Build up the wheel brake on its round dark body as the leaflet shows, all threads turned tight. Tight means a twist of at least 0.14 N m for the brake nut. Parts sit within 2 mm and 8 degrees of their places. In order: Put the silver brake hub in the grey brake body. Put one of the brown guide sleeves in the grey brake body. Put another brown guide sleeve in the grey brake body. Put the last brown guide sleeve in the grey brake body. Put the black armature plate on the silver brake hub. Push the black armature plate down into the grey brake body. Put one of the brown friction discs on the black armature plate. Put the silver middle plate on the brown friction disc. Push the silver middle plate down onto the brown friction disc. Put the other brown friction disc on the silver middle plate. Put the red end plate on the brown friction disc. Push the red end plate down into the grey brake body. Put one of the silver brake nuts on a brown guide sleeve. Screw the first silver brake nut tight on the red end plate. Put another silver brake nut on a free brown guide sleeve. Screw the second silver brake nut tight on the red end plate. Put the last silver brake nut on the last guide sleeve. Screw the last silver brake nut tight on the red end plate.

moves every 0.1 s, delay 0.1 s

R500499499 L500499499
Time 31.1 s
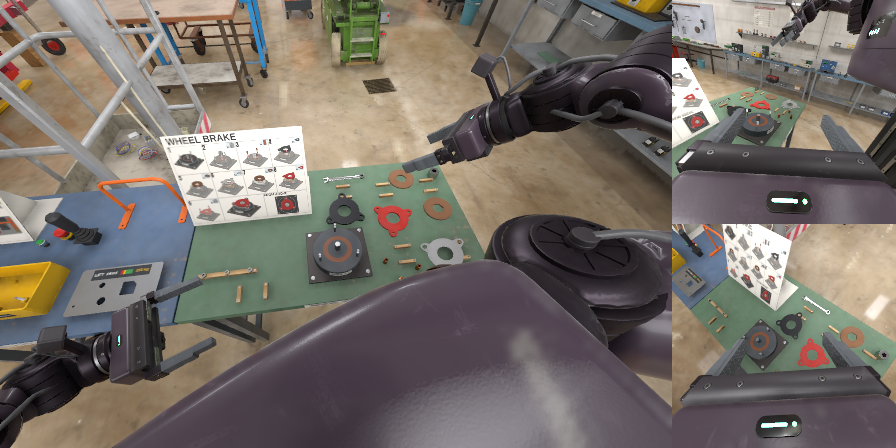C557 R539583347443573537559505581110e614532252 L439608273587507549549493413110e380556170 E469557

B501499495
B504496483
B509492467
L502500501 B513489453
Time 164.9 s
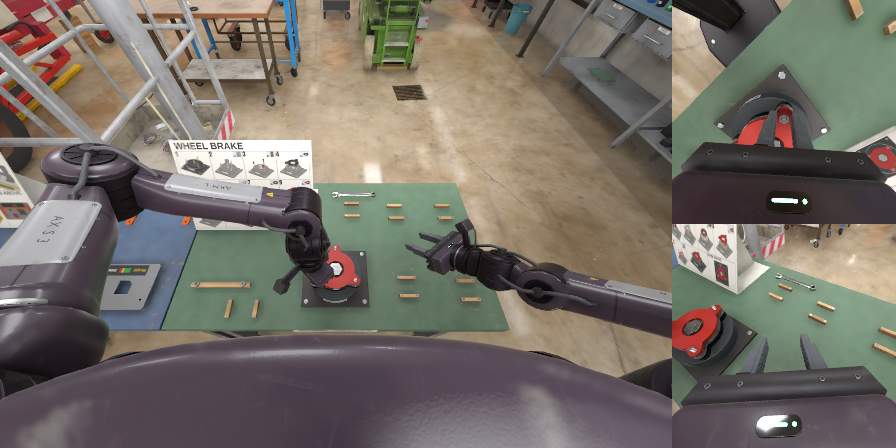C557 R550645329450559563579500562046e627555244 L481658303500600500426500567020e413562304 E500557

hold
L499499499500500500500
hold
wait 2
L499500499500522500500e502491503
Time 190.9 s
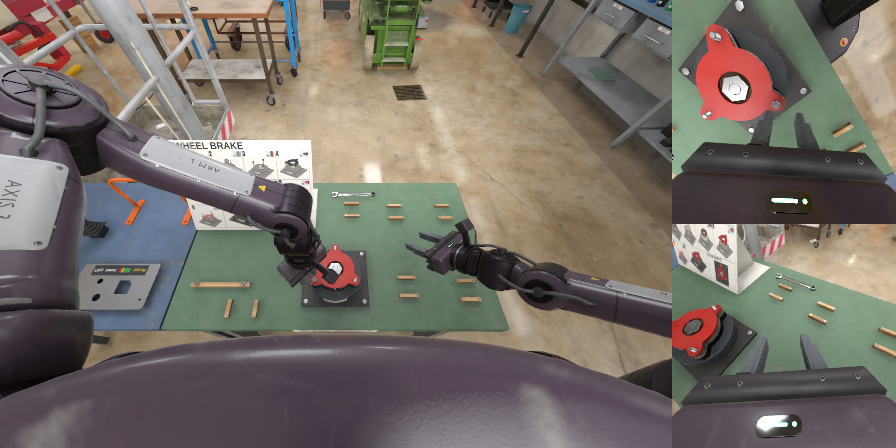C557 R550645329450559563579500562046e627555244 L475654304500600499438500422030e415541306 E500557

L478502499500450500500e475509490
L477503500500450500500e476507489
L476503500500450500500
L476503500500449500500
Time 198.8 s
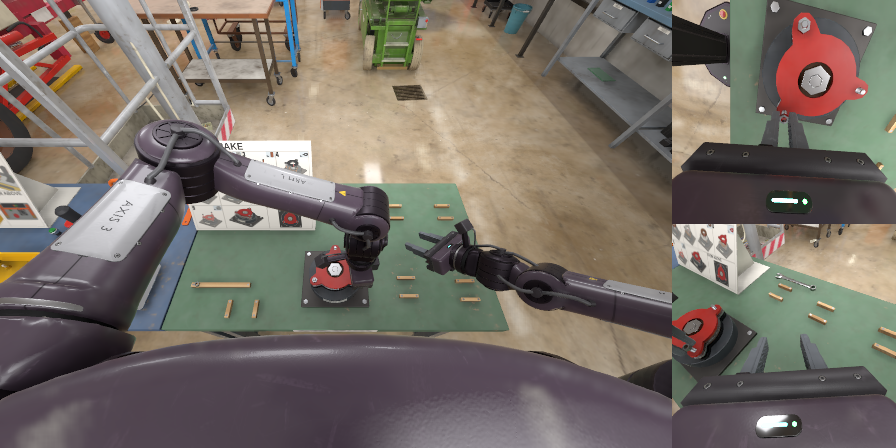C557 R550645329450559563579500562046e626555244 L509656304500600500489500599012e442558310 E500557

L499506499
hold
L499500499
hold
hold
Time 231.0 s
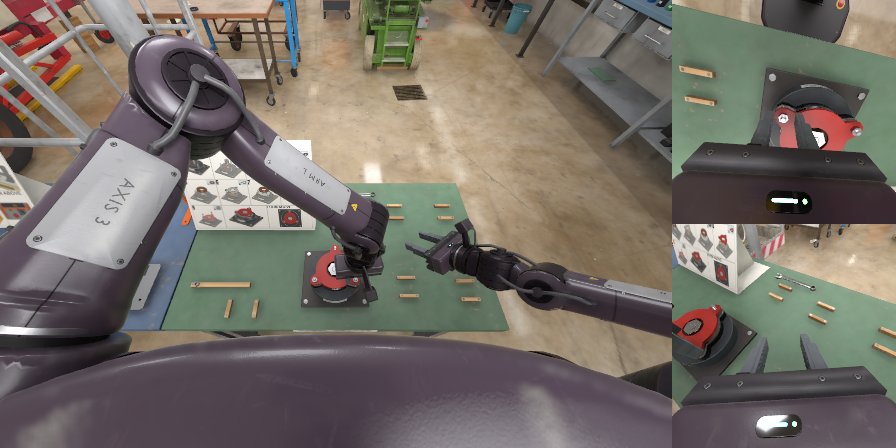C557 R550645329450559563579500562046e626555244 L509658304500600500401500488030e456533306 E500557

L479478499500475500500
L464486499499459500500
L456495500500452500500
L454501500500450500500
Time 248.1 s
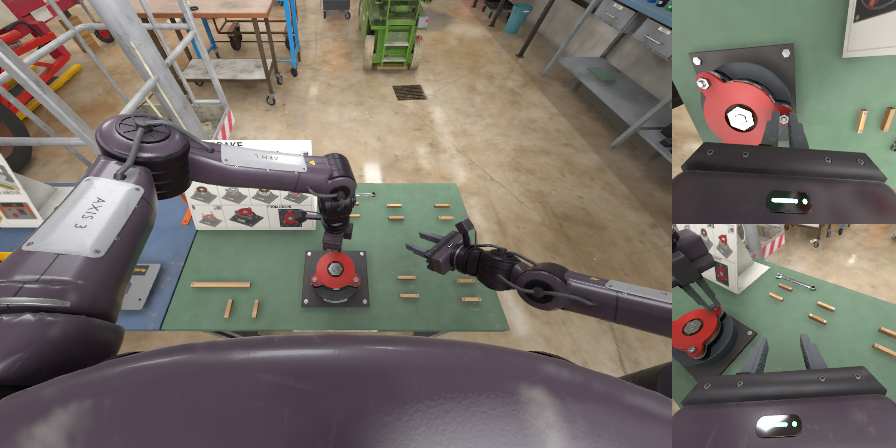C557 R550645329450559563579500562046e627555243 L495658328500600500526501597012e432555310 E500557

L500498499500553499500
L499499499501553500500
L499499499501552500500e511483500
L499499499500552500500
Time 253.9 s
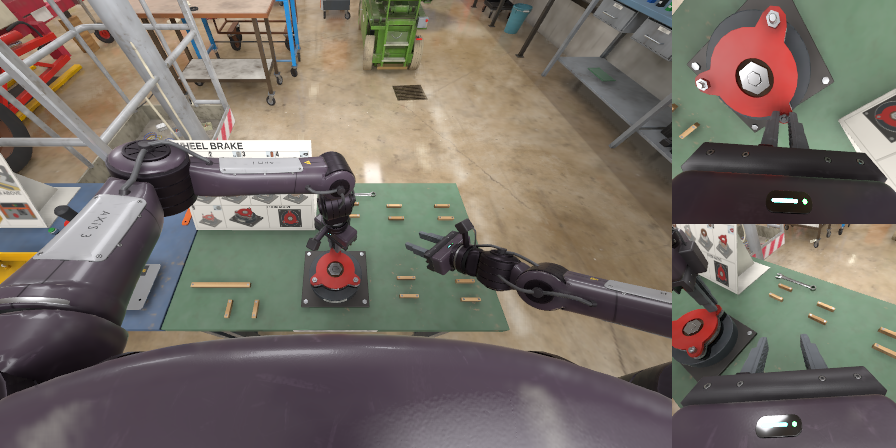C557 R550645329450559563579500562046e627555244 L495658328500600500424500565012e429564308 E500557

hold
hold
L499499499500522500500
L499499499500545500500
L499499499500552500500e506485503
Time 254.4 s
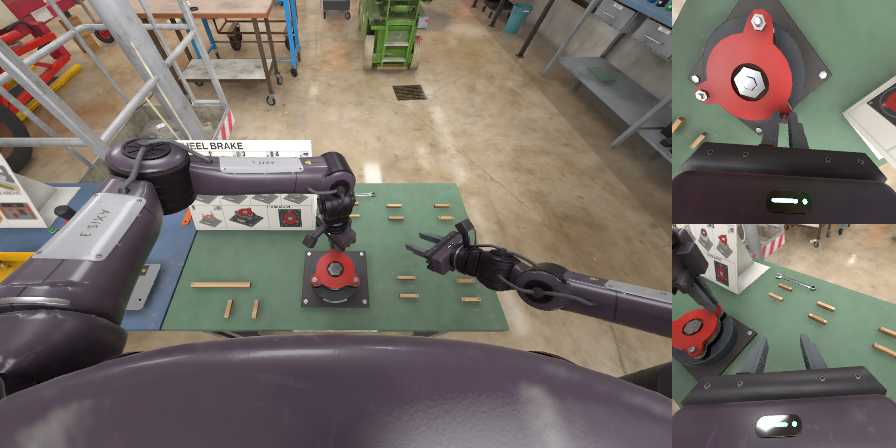C557 R550645329450559563579500562046e627555244 L495658328500600500441500581012e429563308 E500557

L499499499500552500500
L499499499500552500500
L499499499500553500500e508484502
L499499499500553500500
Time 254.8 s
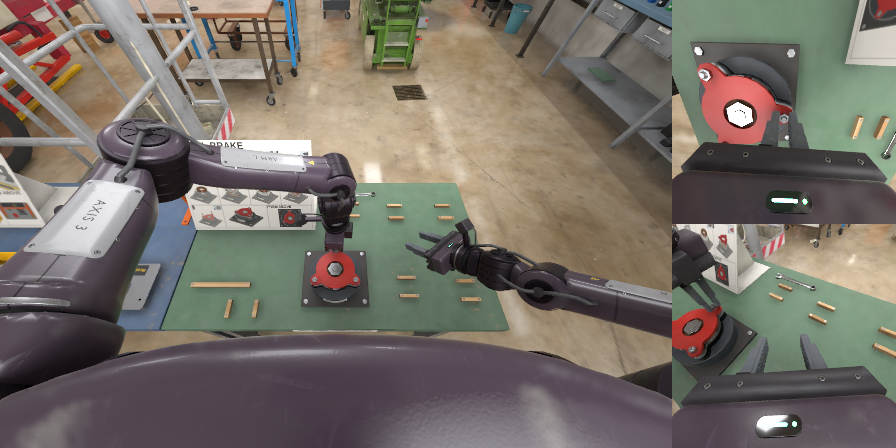C557 R550645329450559563579500562046e627555244 L495658328500600500527500596012e432555310 E500557

L499499499500552500500
L499499499500552499500e509484500
L499499499500553499500
L499499499501553500500
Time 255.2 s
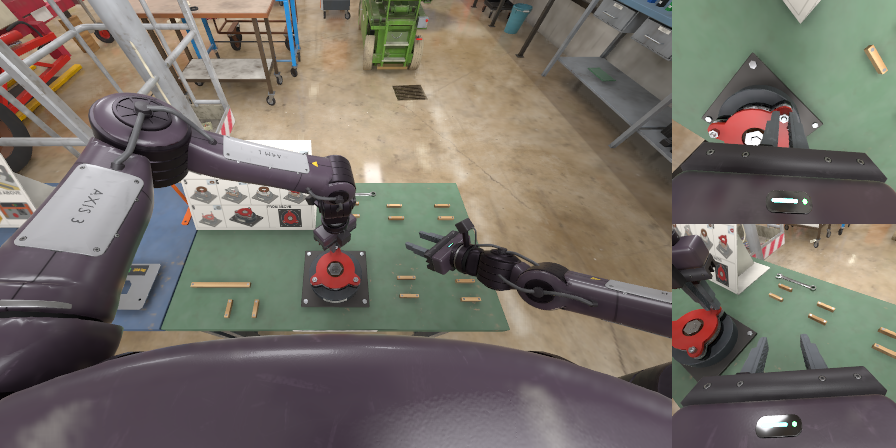C557 R550645329450559564579500562046e627555244 L495658328500600499582500557012e435549310 E500557

L499499499501552500500
L499499499500552500500e513484499
L499499499500552500500
L499499499500552500500e509491499
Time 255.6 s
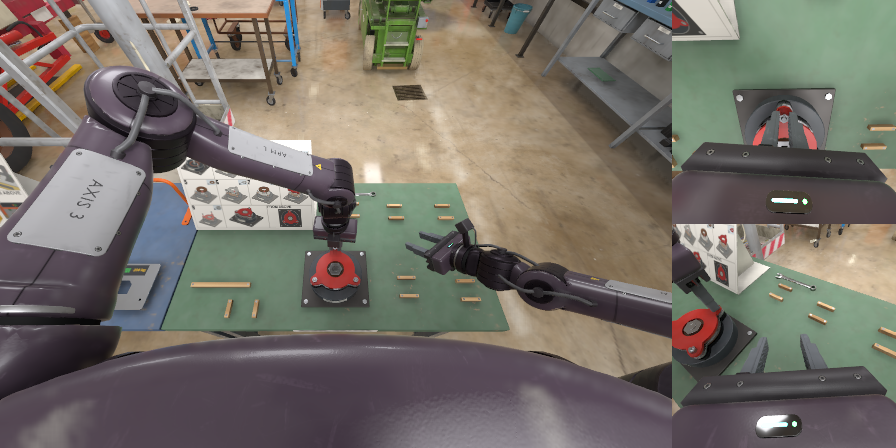C557 R550645329450559563579500562046e627555244 L495658328500600500598500480012e439542310 E500557

L499499499500553500500e503499500
L499499499500553499500e502501500
L499499499500552499500e501501500
L499499499500552500500e503500500
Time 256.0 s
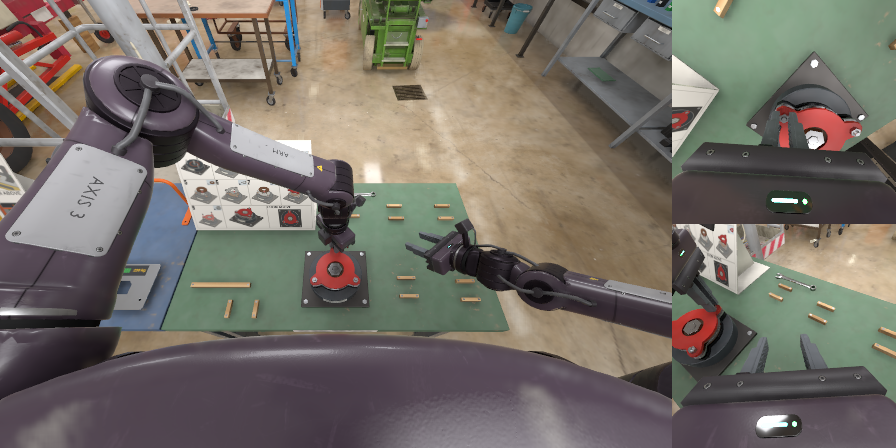C557 R550645328450559563579500562046e627555244 L495658328500600500554500416012e441540309 E500557

L499499499500552500500e503500500
L499499499500553500500e502501500
L499499499500553500500e501501500
L499499499500552500500e502501500
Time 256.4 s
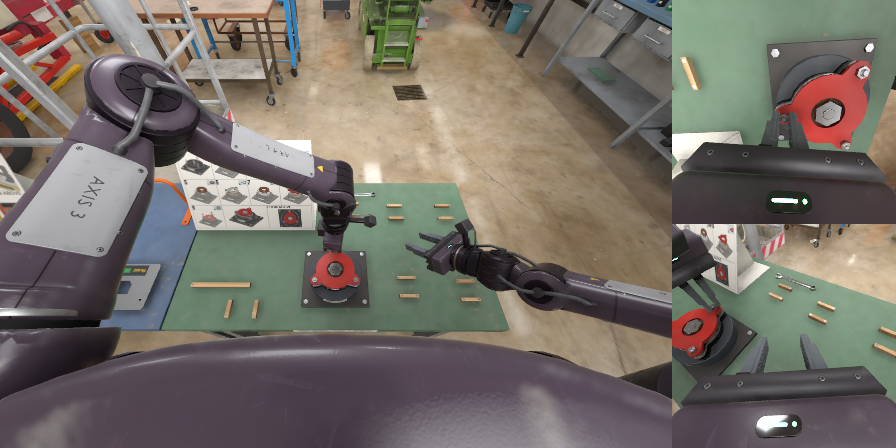C557 R550645328450559563579500562046e626555244 L495658328500600500477500403012e441540309 E500557

L499499499500552500500e503500500
L500499499500553500500
L499499499500549500510
L499499499500532500508
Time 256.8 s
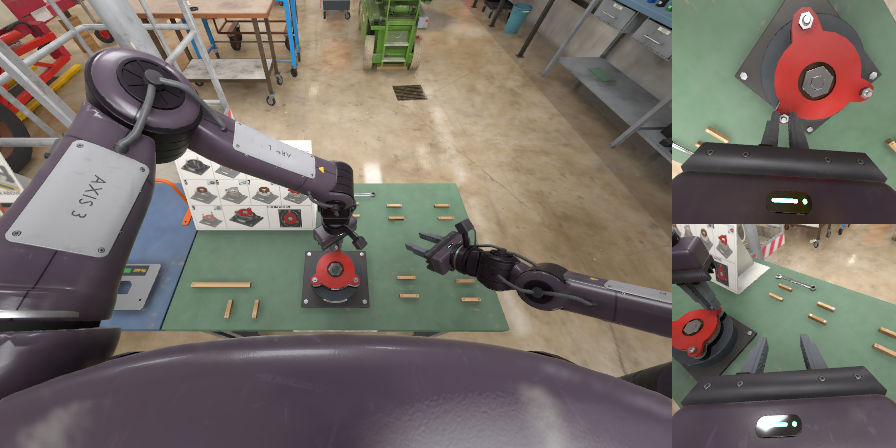C557 R550645329450559564579500562046e627555244 L495659328500600500410500456012e444537309 E500557

L499499499500513500500
hold
hold
L499499499500500500500
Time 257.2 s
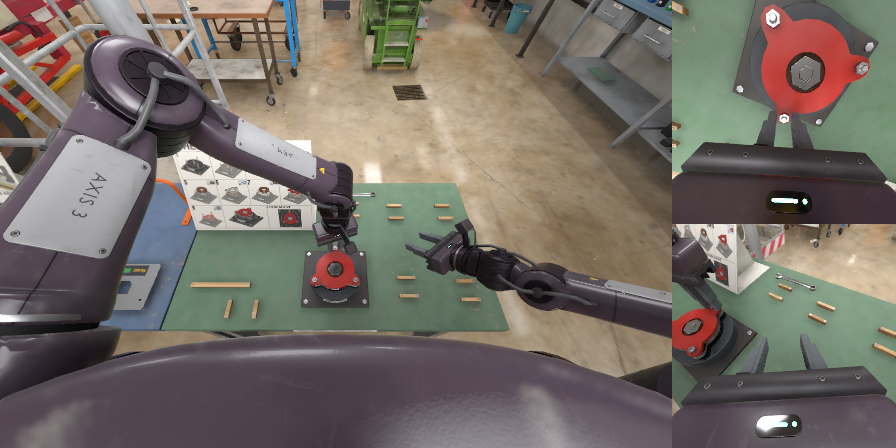C557 R550645329450559563579500562046e626555244 L495658328500600500406500467020e445536309 E500557

hold
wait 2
L499500499500478500500
L499500499500455500500
L498500498500447500500
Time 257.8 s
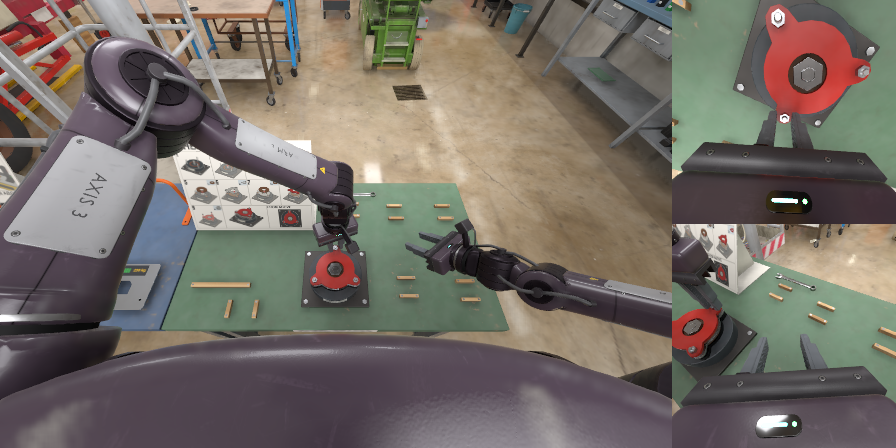C557 R550645329450559563579500562046e626555244 L495658329500600500411500455020e444537309 E500557

L498499499500448500500
L499499499500448500500
L499500499501447500500
L499500499501447500500
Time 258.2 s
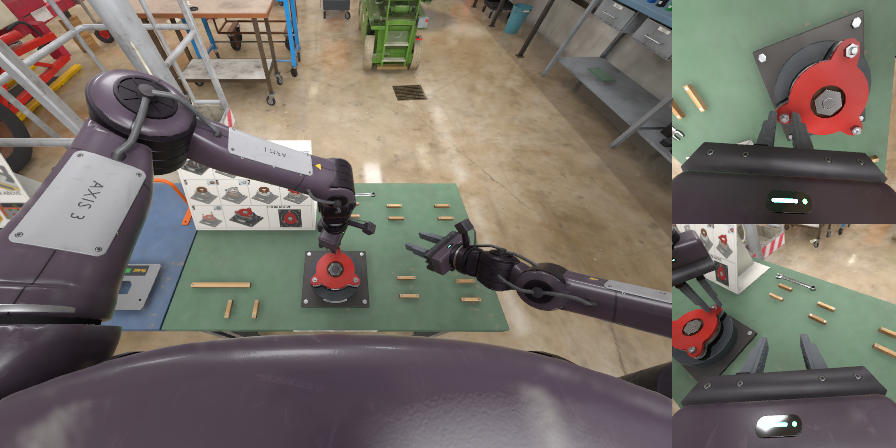C557 R550645328450559563579500562046e627555244 L495658328500600499470499404020e438544310 E500557

L499499499500448500500
L499499499500448500500
L499500499500447500500e495513499
L499500498500448500500
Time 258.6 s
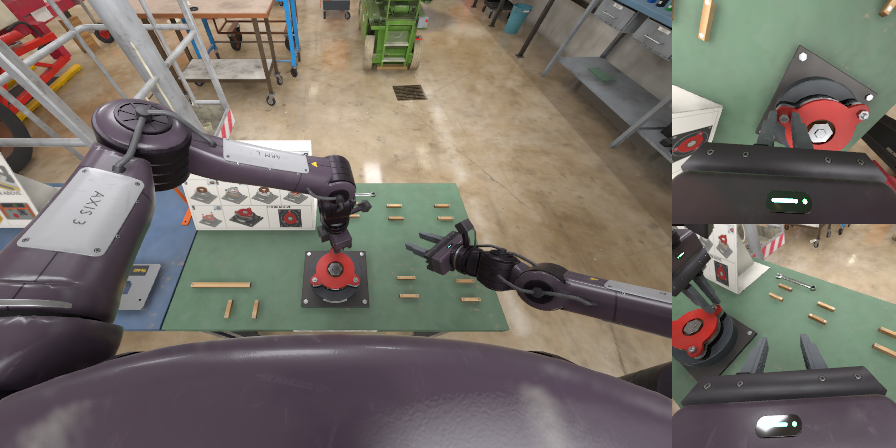C557 R550645328450559563579500562046e627555244 L495658329500600500557500418020e433553310 E500557

L499499499501448500500
L499499499500448500500
L499500499500448500500
L499500499500447500500
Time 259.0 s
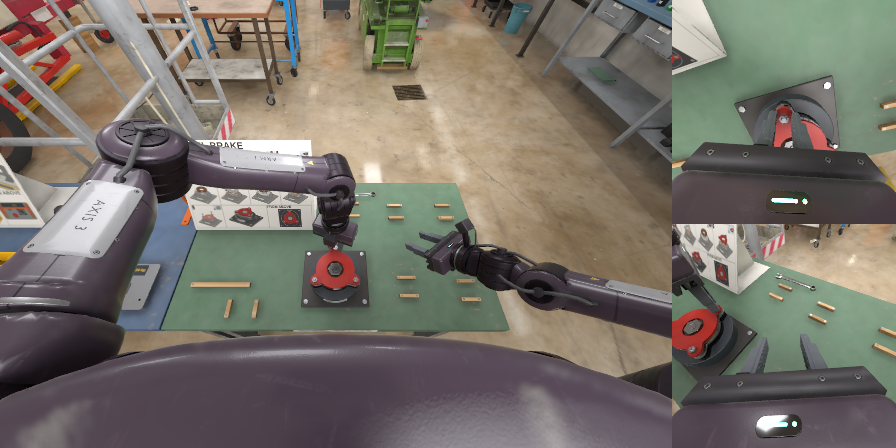C557 R550645328450559563579500562046e627555244 L495658328500600500596500473020e431558309 E500557

L499499499500447500500
L499499498500448500500e501506499
L499500498500448500500e502501500
L500499499501448500500e504499501
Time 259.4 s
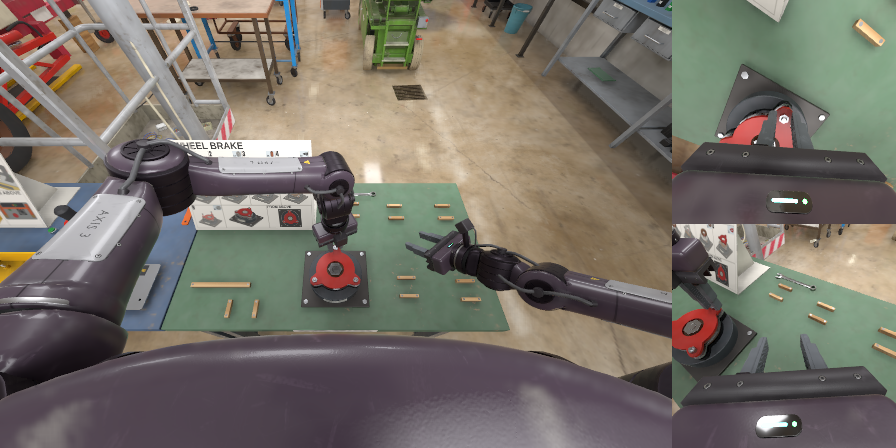C557 R550645329450559563579500562046e627555244 L495658328500600499586500551020e429563308 E500557

L499499499500447500500e504500501
L499499499500447500500e503497501
L499500499500448500500
L499499499500448500500e502501500
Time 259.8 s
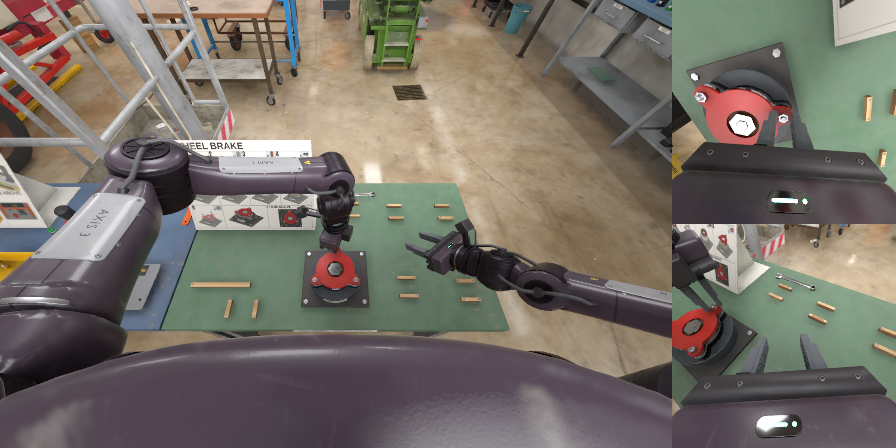C557 R550645329450559563579500562046e627555244 L495658329500600500514500599020e429563308 E500557

L498499498500447500500e501500500
L500499499500447500500e504498501
L499500499500451500480
L499499499500468500500e502502500
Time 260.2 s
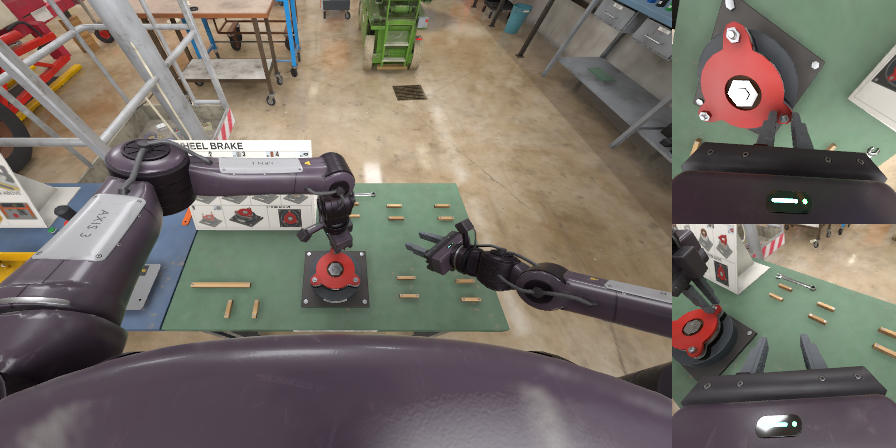C557 R550645328450559563579500562046e627555244 L495658329500600500439500579020e429564308 E500557

L499500498500487500500
L499499499
hold
L499499499500500500500
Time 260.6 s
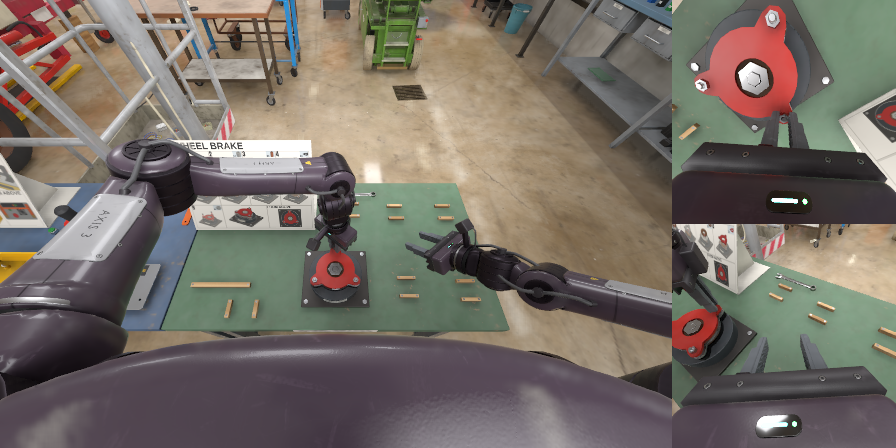C557 R550645328450559563579500562046e627555244 L495658328500600500424500565012e429564308 E500557

hold
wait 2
L499499499500522499500
L499499499500544499500
L499499499500552500500
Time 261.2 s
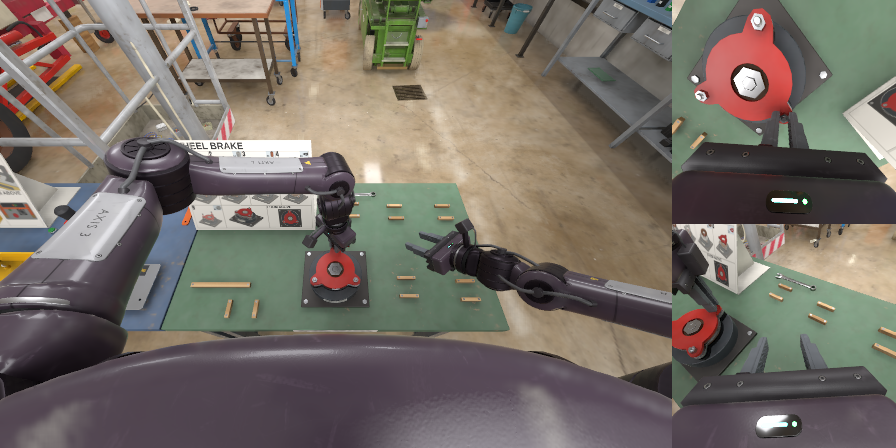C557 R550645329450559563579500562046e627555244 L495658328500600500441500581012e429563308 E500557

L499499499500553500500e508485503
L499499499501553500500
L499499499501552500500
L499499499500552500500e509485502
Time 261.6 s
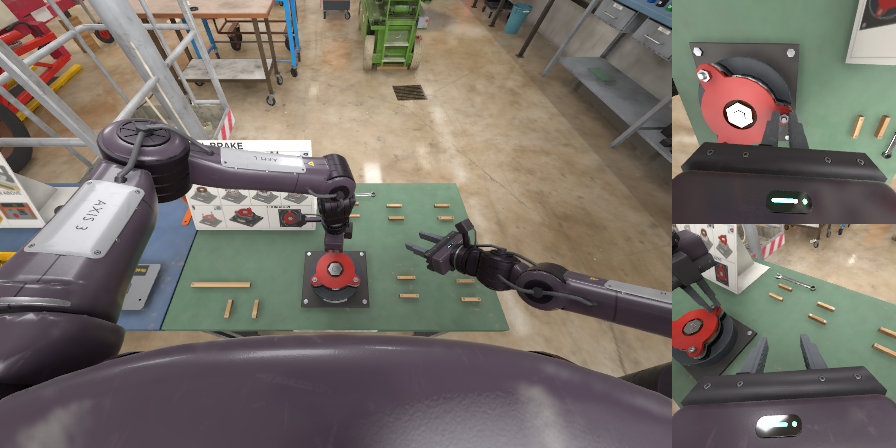C557 R550645329450559564579500562046e627555244 L495659328500600500517500599012e431557309 E500557

L499499499500552500500
L499499499500553500500
L499499499500553500500e510483501
L499499499500552500500
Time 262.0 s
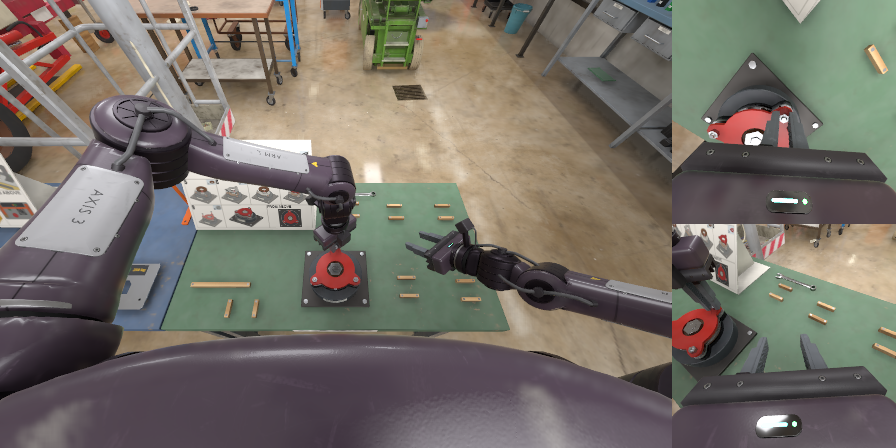C557 R550645329450559563579500562046e627555244 L495658328500600500583500556012e434550310 E500557

L499499499501552500500
L499499499501552500500e513483499
L499499499500552500500
L499499499500552500500e508492499
